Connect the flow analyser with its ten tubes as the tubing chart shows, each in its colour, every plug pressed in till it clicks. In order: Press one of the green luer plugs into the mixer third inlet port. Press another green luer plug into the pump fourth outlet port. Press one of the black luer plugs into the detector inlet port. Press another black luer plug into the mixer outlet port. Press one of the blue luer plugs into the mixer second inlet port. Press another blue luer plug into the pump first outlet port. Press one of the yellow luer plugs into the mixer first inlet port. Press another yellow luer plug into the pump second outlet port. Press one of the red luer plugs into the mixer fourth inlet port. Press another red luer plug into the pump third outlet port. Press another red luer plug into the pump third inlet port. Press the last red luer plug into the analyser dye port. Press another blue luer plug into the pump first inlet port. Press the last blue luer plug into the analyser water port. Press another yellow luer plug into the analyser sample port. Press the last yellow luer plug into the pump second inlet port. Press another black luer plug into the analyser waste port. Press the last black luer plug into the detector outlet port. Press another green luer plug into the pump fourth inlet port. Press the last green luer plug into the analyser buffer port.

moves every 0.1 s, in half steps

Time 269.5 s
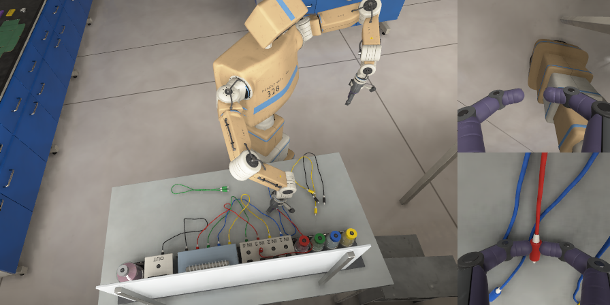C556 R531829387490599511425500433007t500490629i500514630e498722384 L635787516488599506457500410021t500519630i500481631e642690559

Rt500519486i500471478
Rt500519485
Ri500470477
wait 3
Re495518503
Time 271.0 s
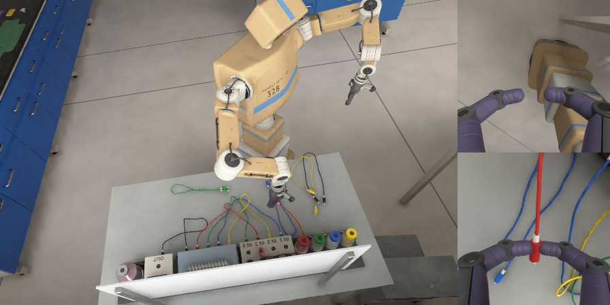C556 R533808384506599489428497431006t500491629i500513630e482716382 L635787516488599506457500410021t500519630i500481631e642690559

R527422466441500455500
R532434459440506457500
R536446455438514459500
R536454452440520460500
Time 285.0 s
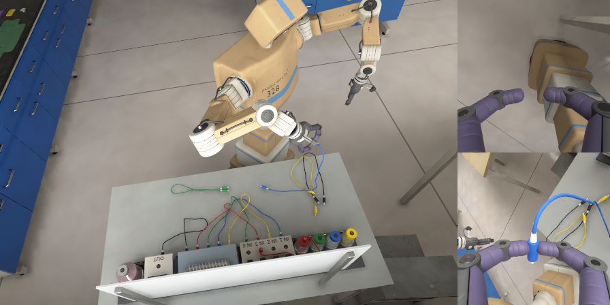C556 R568723408565574517445561443006t500488629i500511630e469684387 L635787516488599506457500410021t500519630i500481631e642690559

R552390483471498456500t500512493i500480487
R548388482474500456500t500514491i500478484
R545386485477500458500t500516489i500475481e499484507
R538384487480500461500t500517488i500473478e499482507
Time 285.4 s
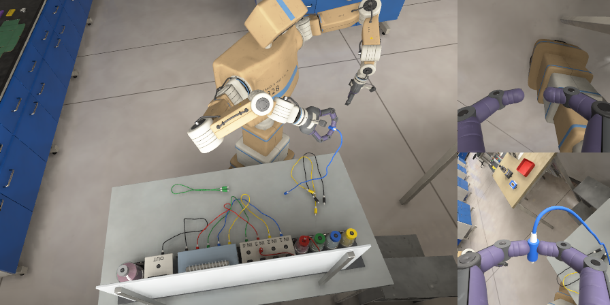C556 R579699403585553506465563431006t500488629i500510630e468680389 L635787516488599506457500410021t500519630i500481631e642690559

R532382489482502462500t500518487i500472477e503484505
R525380492484502462500e503486505
R517382495487502464500t500516489i500474480
R512392497488502470500t500518488i500472477
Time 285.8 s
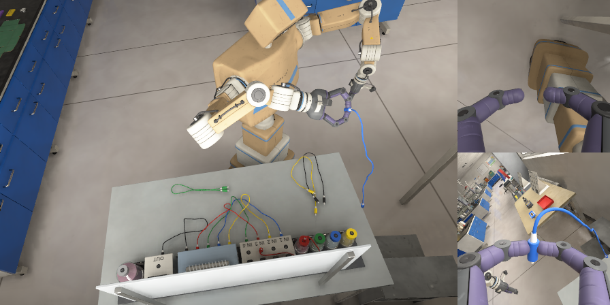C556 R584673401596529500481563425006t500488629i500510630e469676390 L635787516488599506457500410021t500519630i500481631e642690559

R511414499492502475500
R506454505496500486500t500517489i500473479
R500510516498496503500t500513492i500478484
R498550534496488512500
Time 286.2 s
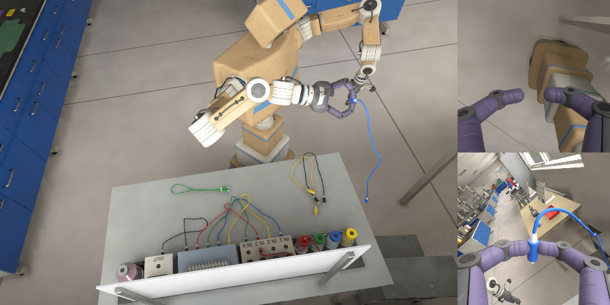C556 R586668403597525501485561422006t500488629i500510630e470675391 L635787516488599506457500410021t500519630i500481631e642690559

R498574557493480518500t500509495i500483489
R495566580489472517500t500507496i500486491
R492546606483462515500t500510494i500483489e516492502
R489532604483462512500t500512492i500480486e516486505
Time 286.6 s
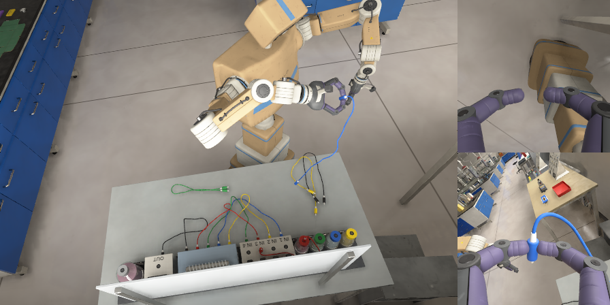C556 R585681422591536519498551414007t500487629i500510630e472676390 L635787516488599506457500410021t500519630i500481631e642690559

R485536580486468512500t500515491i500478484
R482546542492478514500t500516489i500476481
R480554502496490517500t500518487i500473478
R478566470501502521500t500517488
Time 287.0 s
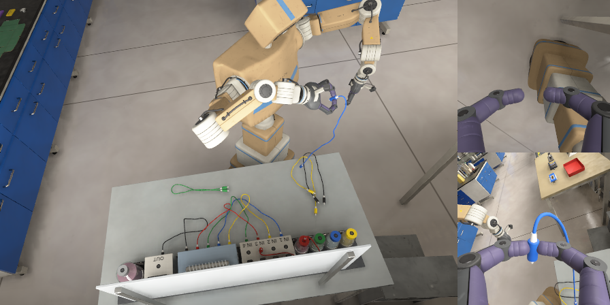C556 R581692428583548528503547412006t500488629i500510630e473676390 L635787516488599506457500410021t500519630i500481631e642690559

R472580445503510525500t500515490i500476482
R467586433502514527500t500511493i500480486
R461590428499516527500t500509495i500483489
R459590426495518529500t500512493i500480486e487514497
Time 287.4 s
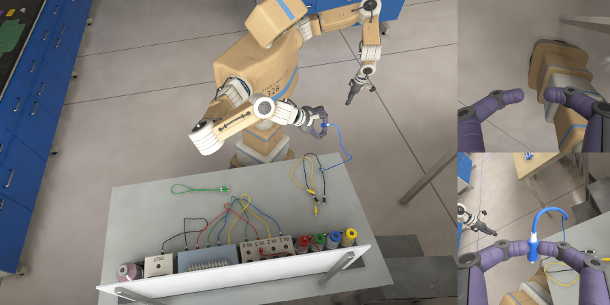C556 R574713413575563520484546413006t500487629i500510630e469682388 L635787516488599506457500410021t500519630i500481631e642690559

R458588431492520529500t500514491i500478483e497504500
R458586431486520530500t500516489i500475481
R455590428482520529500t500518488i500473478
R459588426477520525500t500518487i500472477
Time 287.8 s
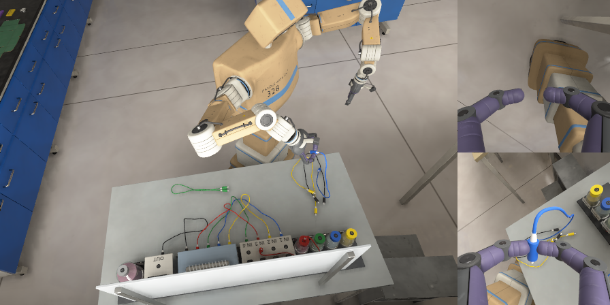C556 R564733396562579503463532413006t500488629i500510630e467684387 L635787516488599506457500410021t500519630i500481631e642690559

R463586422475520521500
R472588426472520516500
R481600431467518509500e519524489
R492600440464518500500
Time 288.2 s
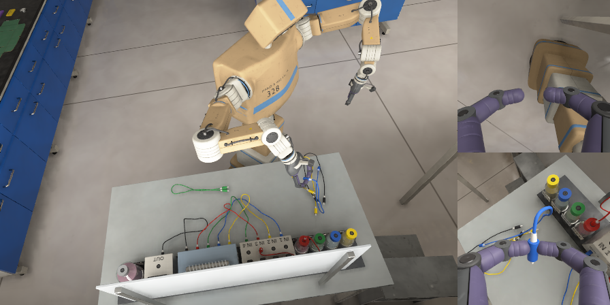C556 R559754379553582478449509414006t500488629i500510630e469689385 L635787516488599506457500410021t500519630i500481631e642690559

R494592449462518493500
R489580453462522487500
R483560453464528481500
R470544451462536477500
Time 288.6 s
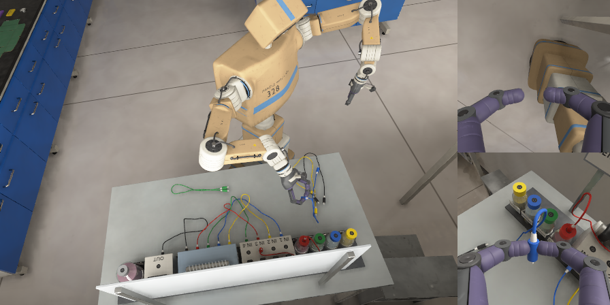C556 R557770367553567448435493425006t500488629i500510630e472699383 L635787516488599506457500410021t500519630i500481631e642690559

R457526448462542477500
R449514449465546477500
R451504456469542481500e510556497
R452498457472540483500e500572503
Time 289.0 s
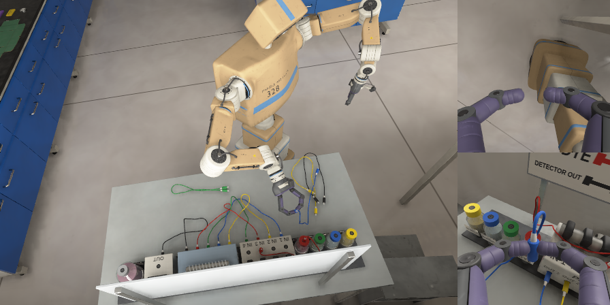C556 R546773355540545420414489451006t500488629i500510630e472710382 L635787516488599506457500410021t500519630i500481631e642690559

R450502450474544484500e503570505
R453516437472552483500
R464534430472554483500
R484548431474544484500
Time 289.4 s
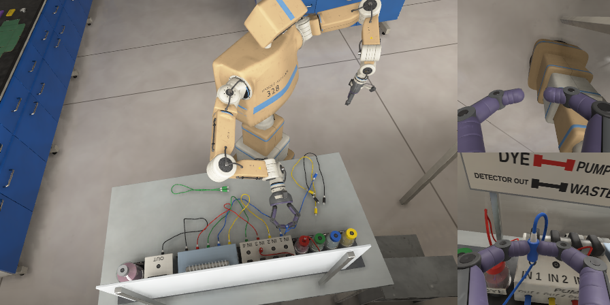C556 R536779340511526404401493487006t500488629i500510630e477724383 L635787516488599506457500410021t500519630i500481631e642690559

R497552439477534487500
R505546455483522489500
R504540473489512491500
R504536485
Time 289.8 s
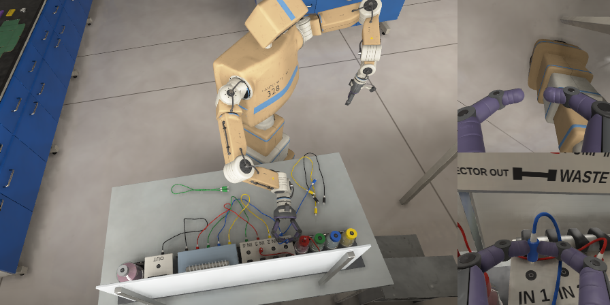C556 R536789331498514401400500502006t500488629i500510630e492731386 L635787516488599506457500410021t500519630i500481631e642690559

R502530494
R500514500t500519486i500470476
R500502503t500518488i500472478
Rt500515490i500476483
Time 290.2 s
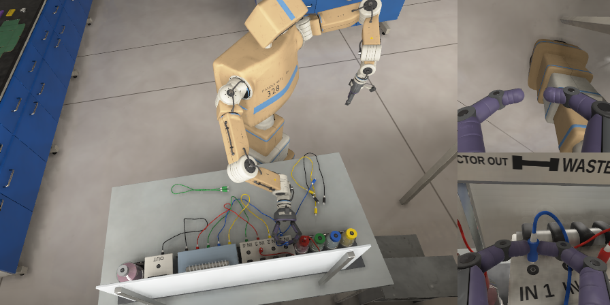C556 R537792330498514401400500502006t500488629i500510630e495733387 L635787516488599506457500410021t500519630i500481631e642690559

Rt500512493i500480487
Rt500509495i500484491
R499500502497500500500
R497506500489500501500
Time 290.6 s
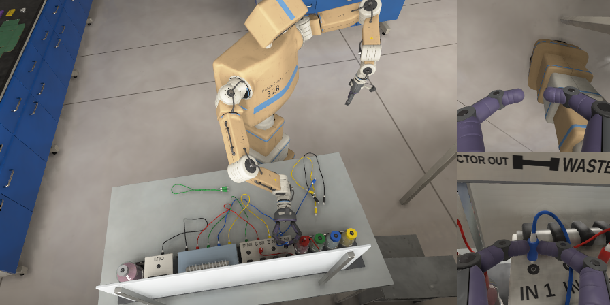C556 R537793330498512401400500502006t500487630i500510631e496733387 L635787516488599506457500410021t500519630i500481631e642690559

R496510499486500502500
R499508502492500501500
R498508503
R498506503
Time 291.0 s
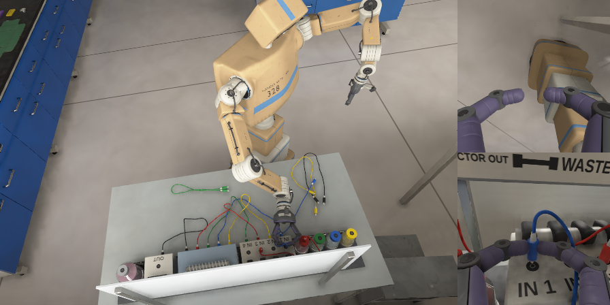C556 R536795330498507400400499502006t500487630i500510631e500736389 L635787516488599506457500410021t500519630i500481631e642690559

R499506502
R499506502
R499508502
R498514503t500511493i500483489
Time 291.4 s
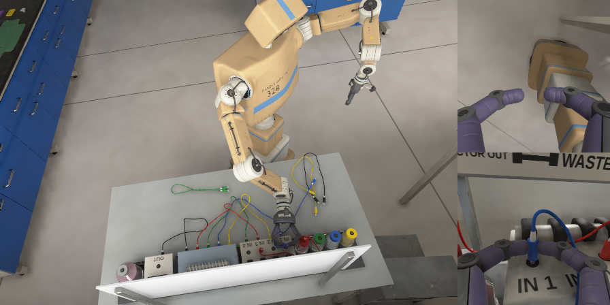C556 R536797330498507400400499502006t500487630i500510631e501737390 L635787516488599505457500410021t500519630i500481631e642690559

R499518502t500513492i500480486
R499522502t500515491i500477484
R499522502t500517489i500475481
Rt500518487i500472478
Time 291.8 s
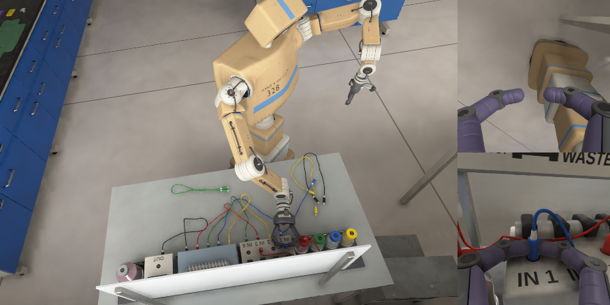C556 R536799330498506400400500502006t500488629i500511630e502739391 L635787516488599505457500410021t500519630i500481631e642690559

R499510502t500520486i500470475
R499506502
R499502502
hold
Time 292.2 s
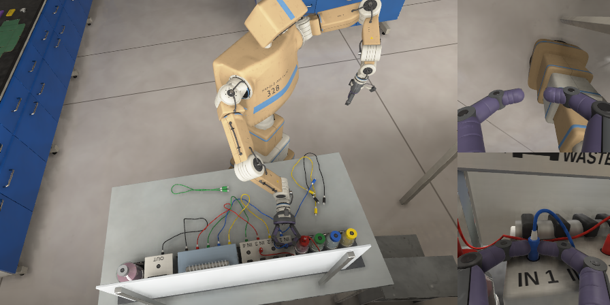C556 R536799330498507400400499502006t500489629i500511631e502739391 L635787516488599506457500410021t500519630i500481631e642690559

hold
R499496502
R499492502
hold
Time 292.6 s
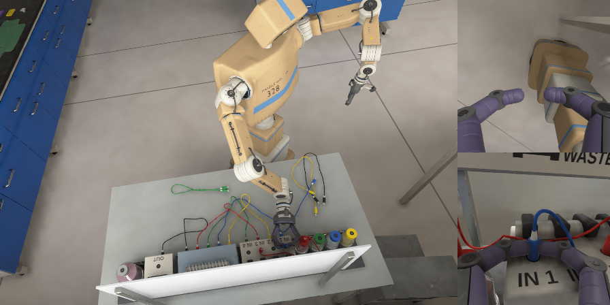C556 R536799330498507400400499502006t500489629i500511631e501738390 L635787516488599506457500410021t500519630i500481631e642690559

R499492502t500518487i500471478
Rt500519486i500469475
hold
hold
R499496502t500514490i500477483
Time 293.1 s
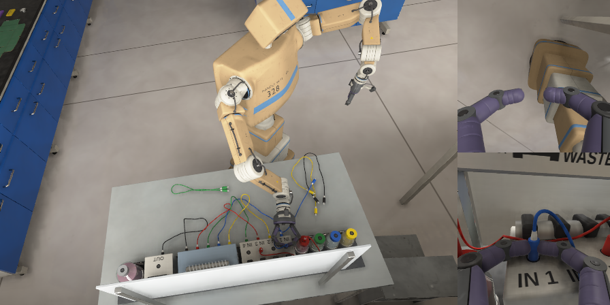C556 R536799330498507400400499502006t500489629i500511631e501738390 L635787516488599506457500410021t500519630i500481631e642690559

R499498502t500502497i500493494
Rt500493501i500506499
Rt500491501i500509500
R499500502t500492502i500510501
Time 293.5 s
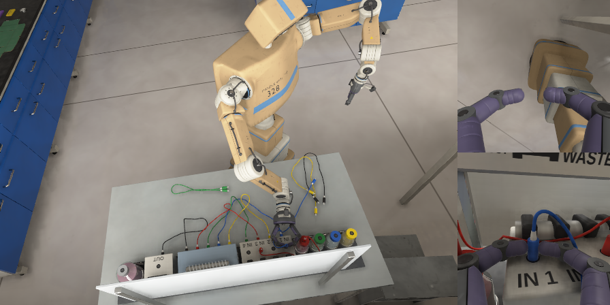C556 R536799330498507400400499502014t500483630i500514630e501738390 L635787516488599506457500410021t500519630i500481631e642690559

Rt500494501
Rt500497500i500502500
R499498507
R500492526
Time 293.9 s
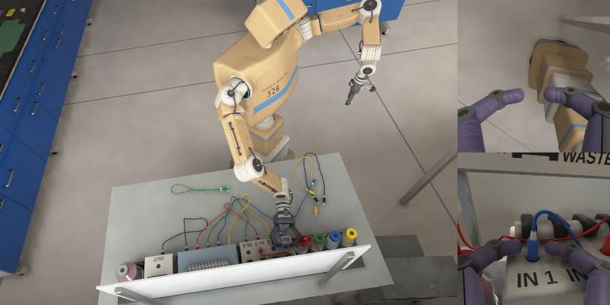C556 R536799330498507400400500502025t500478630i500520630e501738390 L635787516488599506457500410021t500519630i500481631e642690559

R499484546i500499500
R496478556t500501500
R495478560500500500500t500502500
R491476569511494496500
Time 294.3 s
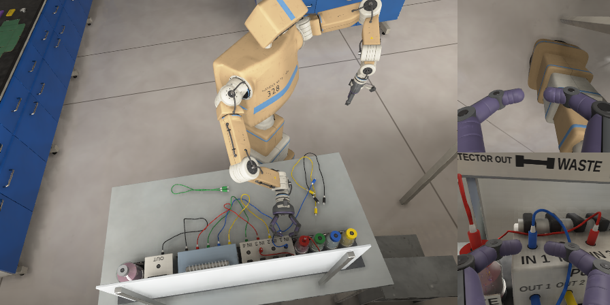C556 R536795341499508400400499501024t500479630i500519630e496739390 L635787516488599506457500410021t500519630i500481631e642690559

R489472575526486490500t500502500
R493476576542476482500e425454476
R503486574552468477500
R513494580544462487500
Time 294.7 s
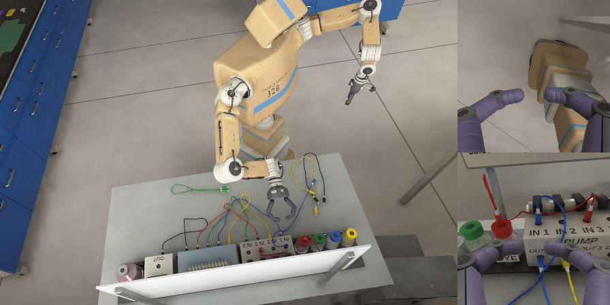C556 R536792357517535408402513486022t500480630i500519630e481731385 L635787516488599506457500410021t500519630i500481631e642690559

R521498586531458497500
R534500573527462501500
R545504556529466505500
R542508544535472507500e555426492
